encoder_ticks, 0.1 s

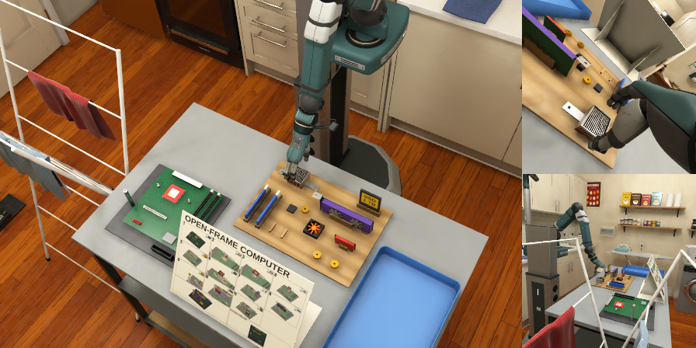R joints 90 38 128 -23 0, 72 -472 75, 0 0 -100, -1 -100 0, 74, tips 16 2 124, 21 92 125, 4 92 125. Torso joints 750. Base. Camera 648 -1332 1547, -37 43 -82, 83 55 -9
3077,2478,3508,1787,2048,74,16,2,124,21,92,125,4,92,125,750,0,0,2048

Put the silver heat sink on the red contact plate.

3076,2505,3499,1770,2049,70,16,3,124,21,91,125,4,91,125,750,0,0,2048
